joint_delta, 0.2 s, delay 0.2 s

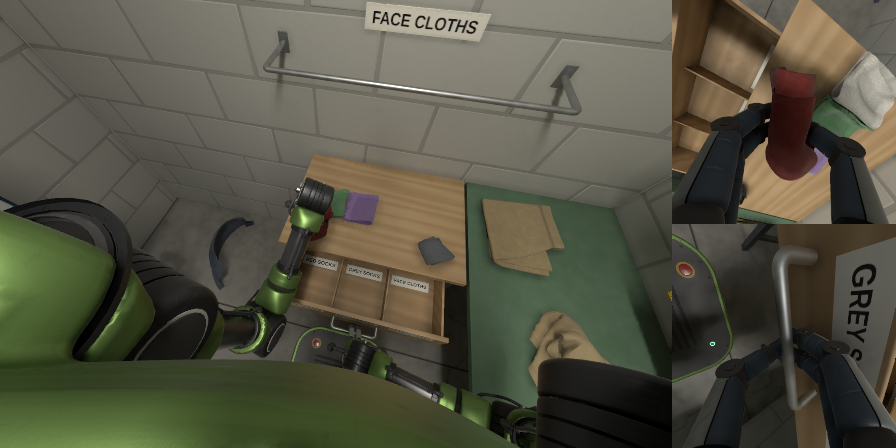R joints -79 -27 102 2 -70 75, 201 -20 695, 62 10 -78, 78 -1 62, 0, tips 0 -2 142, 12 4 146, -12 2 145. L joints -13 0 124 -25 -89 -149, 489 180 955, 3 1 -100, 90 44 3, 10, tips 0 17 145, 12 -11 147, -12 -10 148. Torso joints 648. Base. Head 14 60. Camera 100 16 1637, 48 12 -87, 24 -97 0

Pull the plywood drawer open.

R458496509505494540500t500518489i500481490m500483490 L500499502501500499490t500482493i500514494m500516493 B500500500
